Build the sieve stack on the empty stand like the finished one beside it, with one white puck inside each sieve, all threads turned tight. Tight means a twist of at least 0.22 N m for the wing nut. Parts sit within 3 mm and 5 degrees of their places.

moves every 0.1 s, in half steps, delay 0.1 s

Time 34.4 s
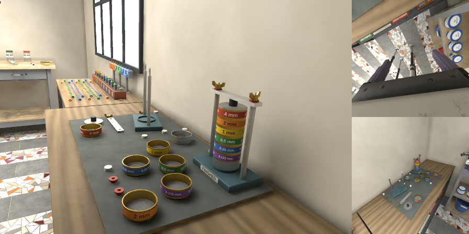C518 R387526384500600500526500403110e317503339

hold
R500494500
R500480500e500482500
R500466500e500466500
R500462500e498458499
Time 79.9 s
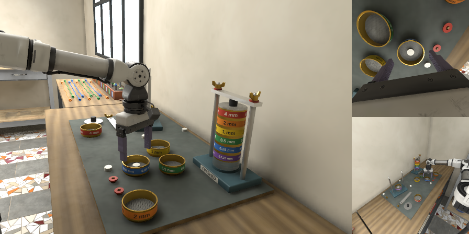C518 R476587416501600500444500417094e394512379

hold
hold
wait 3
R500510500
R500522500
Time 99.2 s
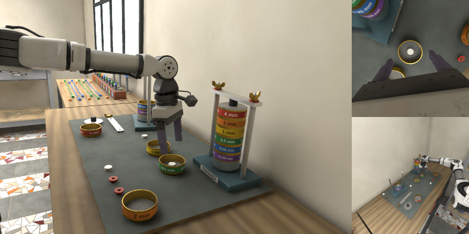C518 R502582420514599494458500409094e409515393

R502522501506516513500
R502524501508518514500
R504522501508516514500
R504516501505512510500
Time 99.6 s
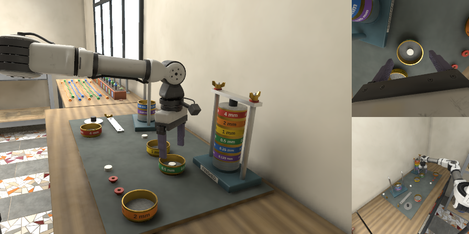C518 R502586420504600498448500414094e413518396

R501510503502506505500
hold
hold
hold
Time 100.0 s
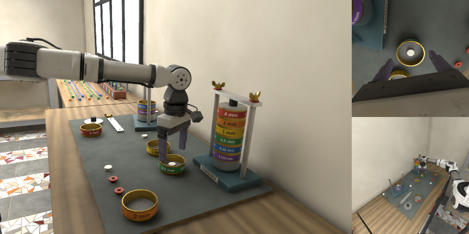C518 R503588420500600500444500417094e415521399

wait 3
R500510500
R501522498
R500534500
R500538500
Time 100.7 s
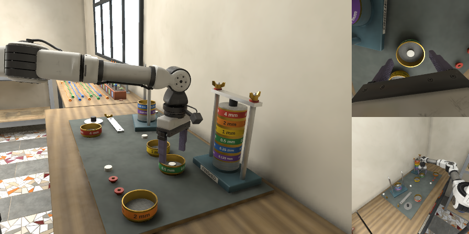C518 R503590420500600500444500417094e415522399

R500536500
R500528500
R500516500
hold
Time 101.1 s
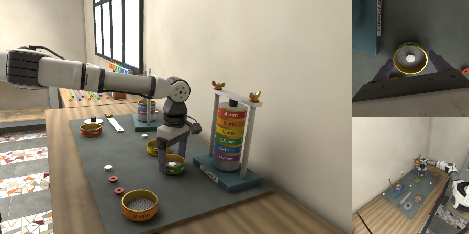C518 R503597420500600500444500417094e416525399

hold
R500498500500502500460
R500500500500502500460
R500500500500500500460
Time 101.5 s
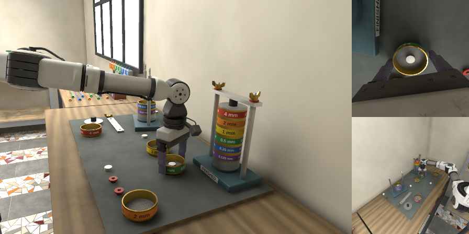C518 R503598420500600500443500418094e416525399

hold
R500500500500500500460
R500500500500500500490
R500500500500500500490
R500500500500500500490
hold
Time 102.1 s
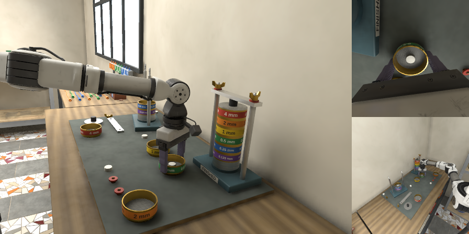C518 R503598420500600500443500418079e416525399

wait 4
R499482502
R494462504
R477438522
R457428542
R437440562
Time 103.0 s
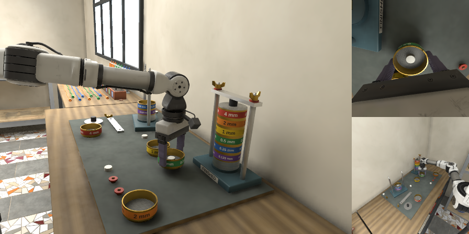C518 R501591422500600500443500418079e414522397

R426462575
R419478583
R416482584
R415482586
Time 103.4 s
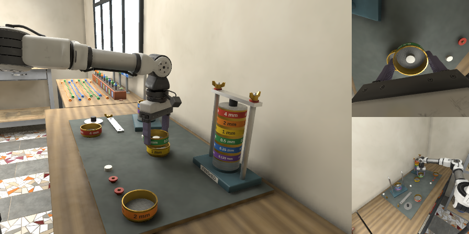C518 R487582436501600500443500418079e409513392

R417482587
R421484588
R426484592
R432482599
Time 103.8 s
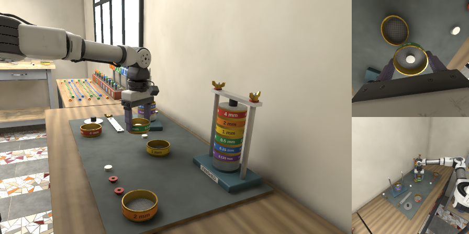C518 R473578451501600500443500418079e406508391

R441482604
R452482608
R460482611
R463482612
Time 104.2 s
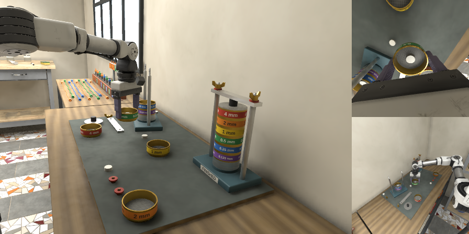C518 R460575472501600500443500418079e411504399

R468482612
R473482614
R486482614
R513484609
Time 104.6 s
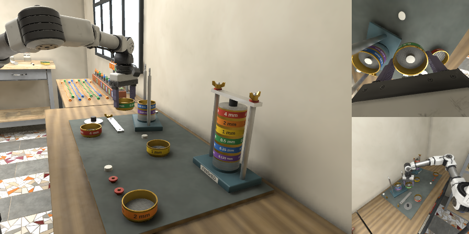C518 R452571498500600500443500418079e420501414

R545486597
R578492573
R593496549
R582500528
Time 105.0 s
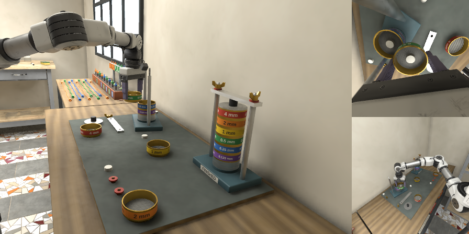C518 R460568518500600500443500418079e427503434

R557500514
R531500503
hold
hold
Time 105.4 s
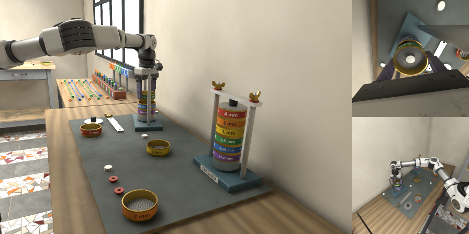C518 R472568522500600500443500418079e429506443

hold
hold
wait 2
R499504502
R499510502
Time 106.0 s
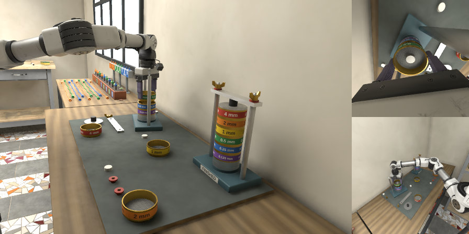C518 R473568522500600500443500418079e429506442

R499516502
R500516500
R500512500
R500510500
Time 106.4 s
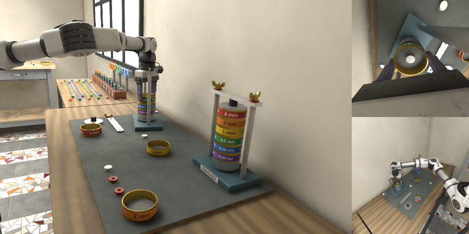C518 R473571522500600500443500418079e429507443

hold
hold
hold
R500500500500500500513
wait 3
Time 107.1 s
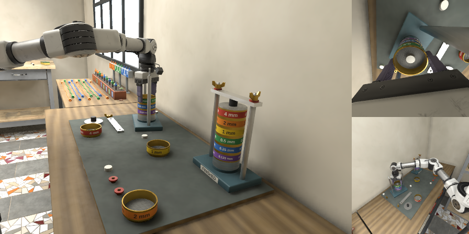C518 R473572522500600500443500418079e430508443

hold
hold
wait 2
R501484498
R500466500
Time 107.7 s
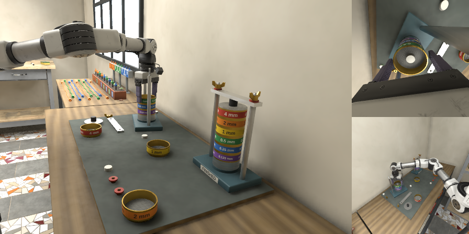C518 R473572522500600500443500418092e430508443

R492456497
R481462495
R459478489
R438492488500500500493
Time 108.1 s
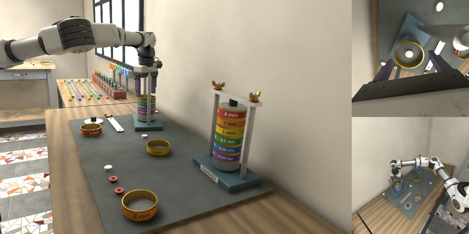C518 R471565521500600500443500418092e428504441

R412504496499498497500
R400512511496494494474
R418524545491490490500
R450534578490486486460
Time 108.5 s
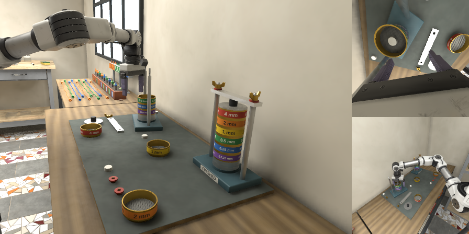C518 R455565521503600499445501417092e426500436

R485542601490484481460
R515542605489484479460
R540540600489482477500
R559542594490482475460
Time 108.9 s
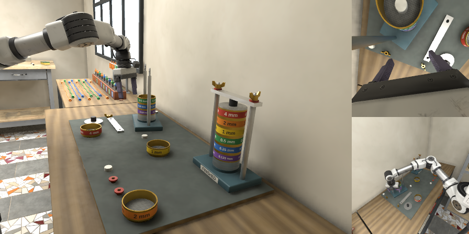C518 R450573539515598492454500411087e428501456

R579542582492482476467
R590540575492482476500
R597536567494482476500
R593534561496484477500
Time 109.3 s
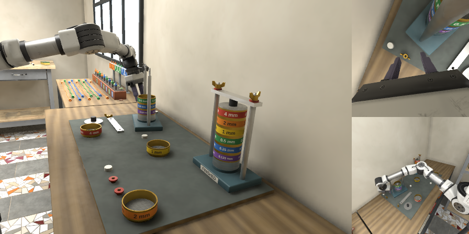C518 R465581556532594488465500406045e426509477

R575528544496488482500
R551518529496492488500
R527506514498496493500
R511502504
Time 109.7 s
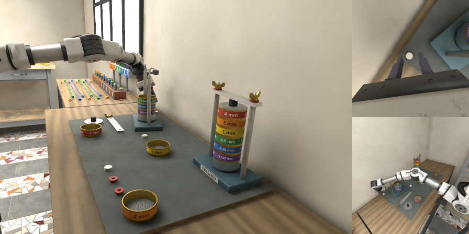C518 R479587566543589487473499404040e423517490

hold
hold
hold
hold
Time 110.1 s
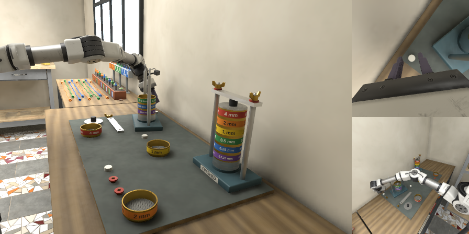C518 R481587567545588488474500403040e422517491

hold
R502512501
R502528501
R502542501
R503546499
R501544498
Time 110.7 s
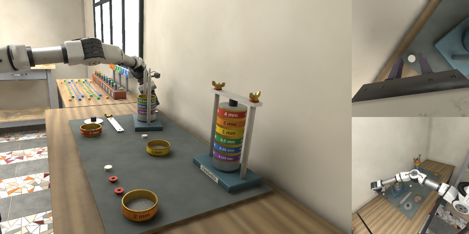C518 R481592567545588488474500403040e422520492

R500534500
R499520502
hold
hold
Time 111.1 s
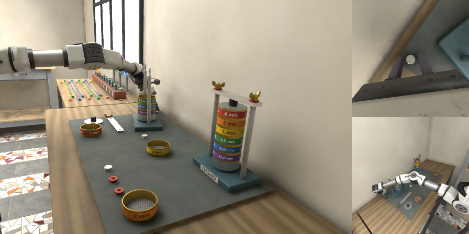C518 R481599567545588487474500403040e422524493

R500498500502500501460
hold
hold
hold
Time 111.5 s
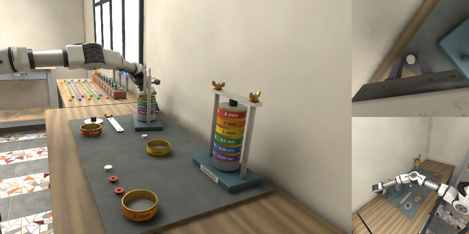C518 R481599567545588488474500403040e422524492

hold
hold
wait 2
R498484499
R493466495
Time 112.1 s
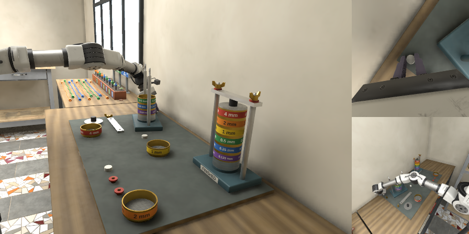C518 R481599567545588488474500403022e422524492

R476446485
R452440468
R427452454
R412476444
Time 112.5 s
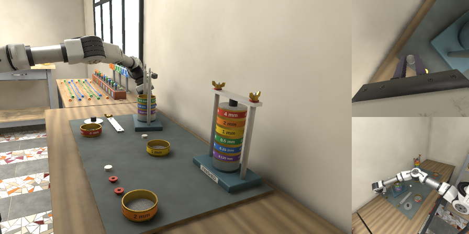C518 R476590564545588489474501403022e424516486

R403494439
R404500437497500501500
R405502434
R413502428e508482443
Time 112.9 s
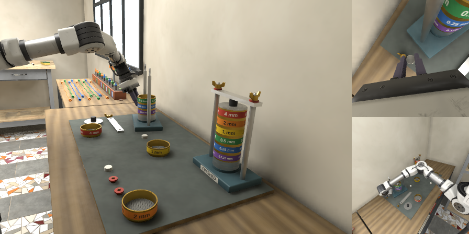C518 R458586552546588489475501403022e426505473

R437502411e514496422
R467502398e510494408
R503502393e509504395
R532502395e506518389
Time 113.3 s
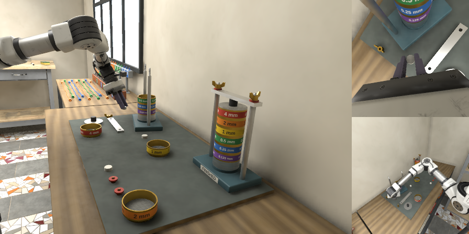C518 R444586535546588489475500403022e428502458

R550502397e499514391
R558500400
R559500402
R559502402
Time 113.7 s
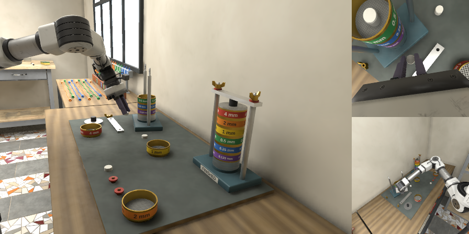C518 R453586514545588488475500403022e428504436

R559502402
R559500402
R559498402
R559500402
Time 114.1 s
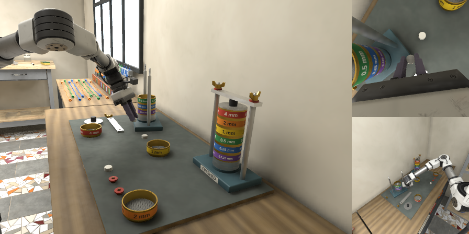C518 R463587497545589488475500403022e422502418

R559500402
R558500404
R560500405
R558500404
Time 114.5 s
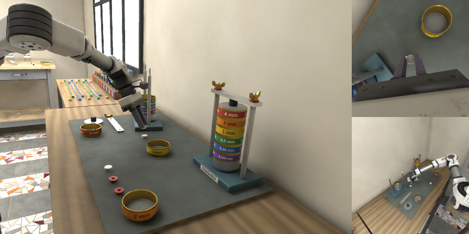C518 R476586474545589488475500403022e414501404

R558500404
R554500411
R542500432
R527500455
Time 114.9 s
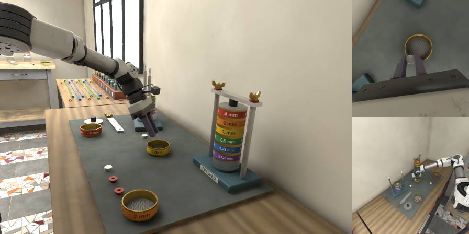C518 R487586456545589488475500403022e408503395

R514498479
R505500493
hold
R500500500
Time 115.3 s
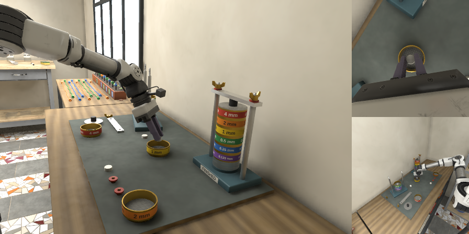C518 R491587448545588488475500403022e407503393

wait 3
R500512500
R499526502
R499536502
R500536500
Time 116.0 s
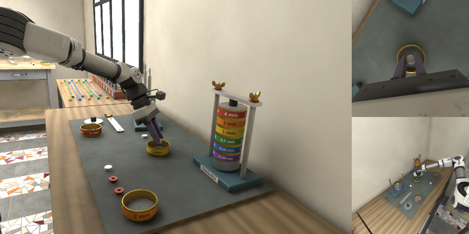C518 R491590448545588488475500403022e407505394

R502532501
R500526500
R499516502
R500506500500500500516
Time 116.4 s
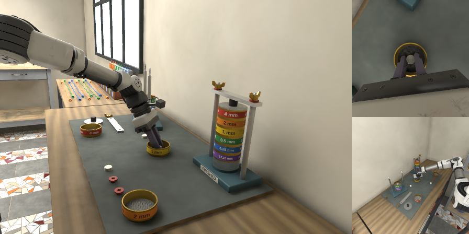C518 R491596448545588488475500403022e409508394

hold
hold
hold
R500500500
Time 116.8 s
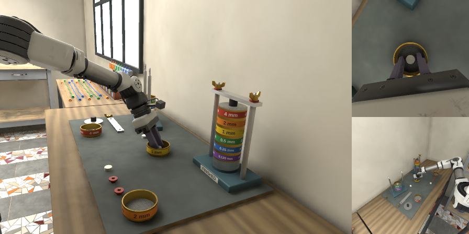C518 R491596449545588488475500403033e409509394

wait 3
R500486500
R500472500
R500464500e491488495
R500468500e494490498
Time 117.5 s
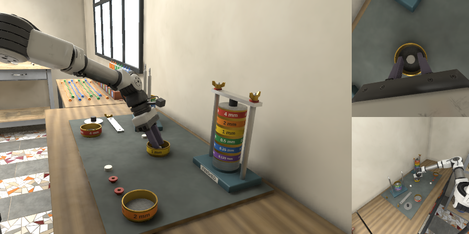C518 R492594449545588488475500403038e408507394

R500482500
R500492500
hold
hold
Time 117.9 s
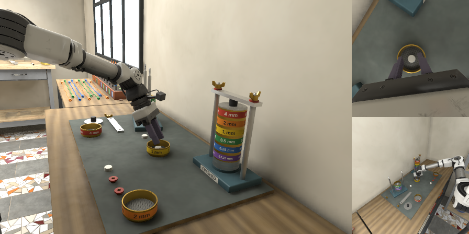C518 R491589449545589488475500403038e407506393

R500494500501504503509
R498486499503508510530
R496474499505514517500
R494466500507516522540
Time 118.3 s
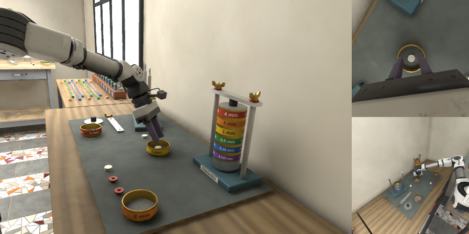C518 R491587448541590488471500404038e408505394

R495468502507514522500
R495476502506512517526
R497486501505510515500
R498490499506510513504
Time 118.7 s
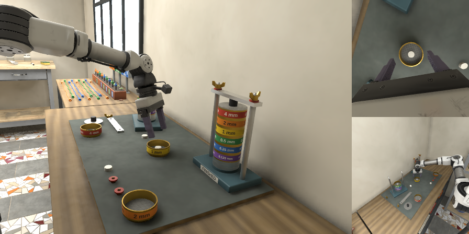C518 R490582449527596489461500408085e409503396

R499496502506510513500
R499500502506510513503
R500506500506510513500
R501508498506510513500
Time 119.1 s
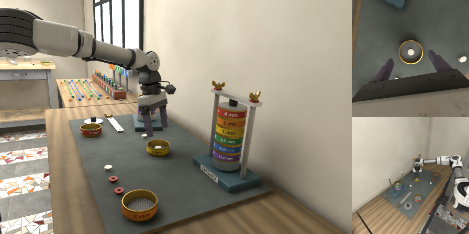C518 R490581449517598492455500411092e411505398

R501512498506508513500
R502514501507508511500
R502520501507510511500
R502522501506512513500
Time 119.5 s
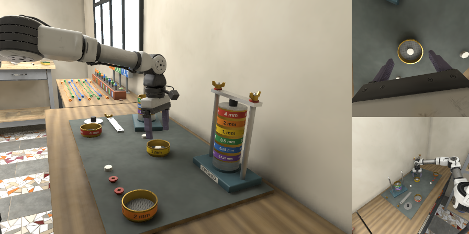C518 R490583449509599495450500413092e413508399

R502522501508510514500
R502518501507508511500
hold
hold
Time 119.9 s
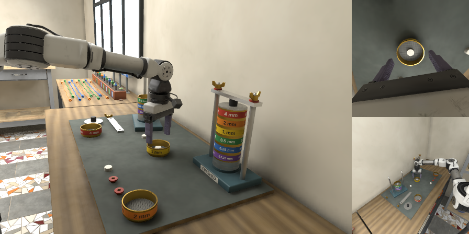C518 R490588449500600500444500417092e415513401

hold
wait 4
R503512499
R503522499
R500534500
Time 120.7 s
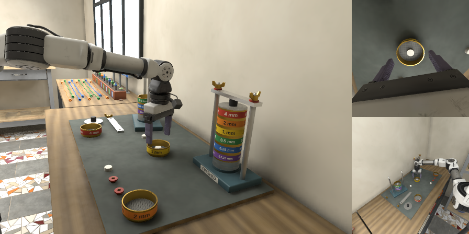C518 R490588449500600500444500417092e416513401

R500538500
R500536500
R500528500
R500516500
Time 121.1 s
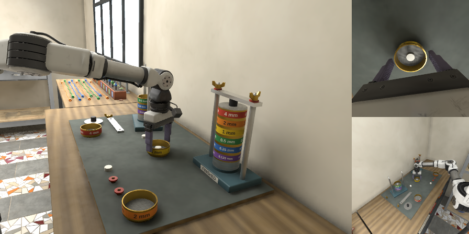C518 R491595449500600500444500417092e416517401

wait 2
R500500500500500500460
R500500500500500500460
R500500500500500500460
hold
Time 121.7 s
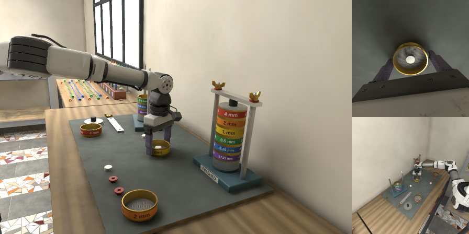C518 R491597449500600500444500417092e417518401

hold
R500500500500500500460
R500500500500500500490
R500500500500500500490
R500500500500500500490
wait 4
R499482502
R497462503
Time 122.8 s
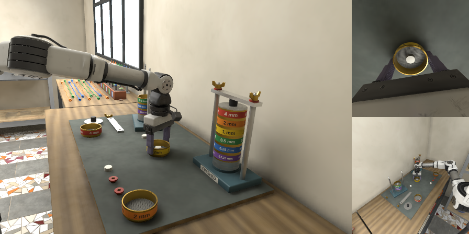C518 R490597449500600500444500417079e417518401

R485432512
R470412523
R452408538
R439416550
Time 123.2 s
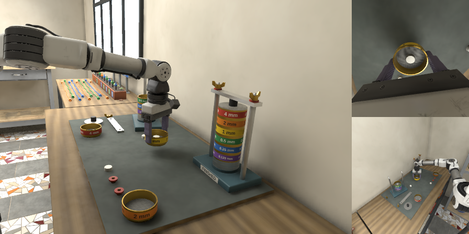C518 R488585451500600500444500417079e414511400

R431424556
R428428559e482462496
R427430561e488476498
R428432563e496490501
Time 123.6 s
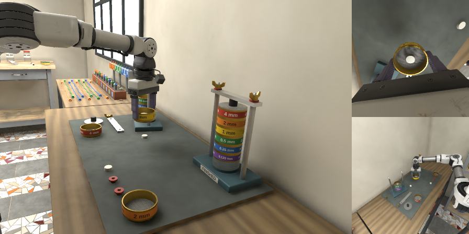C518 R475569462501600500444500417079e410501399

R432436569e507500509
R437446579
R451464595
R465484607e544512565
